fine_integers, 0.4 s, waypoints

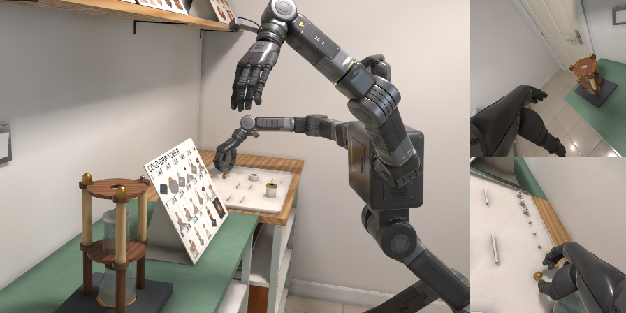R 529 -515 51, 3 2 -100, 89 46 4, 30, tips 15 25 124, 24 69 125, 6 69 125, -10 40 66, -21 39 60. L 519 480 468, 0 0 -100, -47 -88 0, 96, tips 15 12 123, 21 -106 124, 4 -106 125, -13 -107 122, -28 -104 102. Base. Camera 596 1558 597, -5 -97 -23, -100 4 6
52944,-51471,5063,16198,26689,493,2977,1490,2456,12409,2372,6940,12514,609,6927,12534,-986,4032,6597,-2111,3932,5956,51933,47959,46766,-30437,7647,-30,9600,1508,1200,12309,2108,-10567,12423,399,-10621,12529,-1253,-10688,12155,-2814,-10438,10221,0,0,0

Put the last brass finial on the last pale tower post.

53232,-51437,2585,16163,26641,408,2974,1487,2467,12409,2338,6989,12588,607,6933,12530,-991,4044,6595,-2170,3903,5963,51948,47964,46756,-30450,7651,-32,9600,1508,1198,12309,2108,-10567,12423,399,-10621,12529,-1253,-10688,12155,-2814,-10438,10221,1,-10,-1
